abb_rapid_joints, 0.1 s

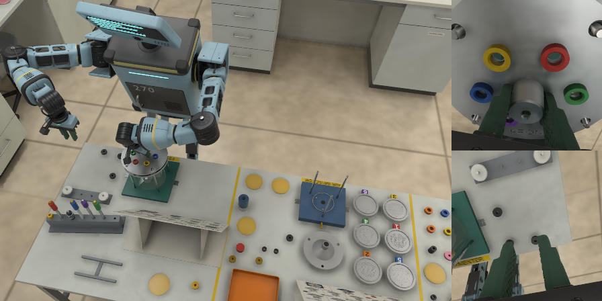R joints 128 60 -105 121 103 -88 60, 390 -276 308, -1 1 -100, -1 -100 -1, 26. L joints 110 12 -101 101 -71 84 -109, 345 9 214, -28 7 -96, -24 -97 0, 33. Torso joints 487. Base. Camera 1203 547 1539, -58 -12 -81, -21 98 0
T_ROB_R: MoveAbsJ [128.4,60.1,-105.4,121.0,103.0,-88.4,59.6], vmax, fine, tool0;
T_ROB_R: g_MoveTo 26.2;
T_ROB_L: MoveAbsJ [109.9,12.3,-101.5,100.7,-71.0,84.1,-108.6], vmax, fine, tool0;
T_ROB_L: g_MoveTo 32.8;
Set_torso [486.7];
Set_base [0.0,0.0,0.0];

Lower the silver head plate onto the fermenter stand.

T_ROB_R: MoveAbsJ [128.3,60.1,-105.5,121.0,103.0,-88.3,59.6], vmax, fine, tool0;
T_ROB_L: MoveAbsJ [109.5,12.2,-101.6,100.5,-71.2,84.0,-108.8], vmax, fine, tool0;
T_ROB_L: g_MoveTo 0.1;
Set_base [0.0,0.1,0.0];
